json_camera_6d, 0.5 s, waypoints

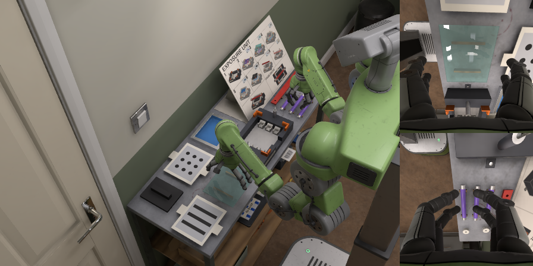R 426 -132 2004, 7 65 76, -83 -39 41, 25, tips 18 -21 146, 18 21 146, -18 21 147, -18 -20 147. L 111 161 1787, 7 64 76, -82 -40 41, 126, tips 18 82 142, 18 -81 143, -18 -81 143, -18 81 143. Base. Camera 1562, -7 -64 -76
{"right": {"position": [0.426, -0.132, 2.004], "rotation": [-0.559, 0.654, -0.509, -0.826, -0.390, 0.406], "gripper": 0.025, "thumb": [0.018, -0.021, 0.146], "index": [0.018, 0.021, 0.146], "middle": [-0.018, 0.021, 0.147], "ring": [-0.018, -0.020, 0.147]}, "left": {"position": [0.111, 0.161, 1.787], "rotation": [-0.564, 0.655, -0.503, -0.823, -0.395, 0.409], "gripper": 0.126, "thumb": [0.018, 0.082, 0.142], "index": [0.018, -0.081, 0.143], "middle": [-0.018, -0.081, 0.143], "ring": [-0.018, 0.081, 0.143]}, "base": [0.000, 0.000, 0.000]}

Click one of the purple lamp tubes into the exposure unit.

{"right": {"position": [0.464, -0.145, 2.051], "rotation": [-0.558, 0.660, -0.503, -0.827, -0.389, 0.407], "gripper": 0.024, "thumb": [0.018, -0.020, 0.146], "index": [0.018, 0.020, 0.146], "middle": [-0.018, 0.020, 0.147], "ring": [-0.018, -0.019, 0.147]}, "left": {"position": [0.111, 0.162, 1.787], "rotation": [-0.564, 0.654, -0.504, -0.823, -0.394, 0.409], "gripper": 0.126, "thumb": [0.018, 0.081, 0.143], "index": [0.018, -0.081, 0.143], "middle": [-0.018, -0.081, 0.143], "ring": [-0.018, 0.080, 0.143]}, "base": [0.000, 0.000, 0.000]}
